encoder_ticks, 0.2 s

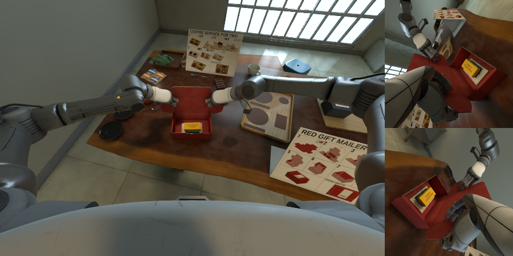R joints 63 57 -83 92 -87 23 122, 635 -132 191, 46 -3 -89, 3 100 -1, 45, tips 13 19 134, 26 80 135, 7 81 135, -11 43 72. L joints 48 55 -65 112 58 -39 -30, 639 137 191, 46 1 -89, -1 100 1, 45, tips 13 -19 135, 25 -80 135, 7 -81 135, -11 -43 71. Torso joints 821. Base. Head 0 57. Camera 126 0 755, 54 0 -84, 0 -100 0
2767,2699,1104,3094,1055,2313,3434,45,13,19,134,26,80,135,7,81,135,-11,43,72,2589,2670,1306,3324,2703,1608,1709,45,13,-19,135,25,-80,135,7,-81,135,-11,-43,71,821,0,0,2048,2048,2699

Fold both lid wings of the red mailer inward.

2760,2692,1157,3166,717,2364,3820,36,14,28,133,25,76,135,7,78,135,-11,43,69,2516,2627,1354,3357,2487,1539,1882,34,14,-27,134,25,-76,135,7,-78,135,-11,-43,68,819,0,0,2048,2050,2698
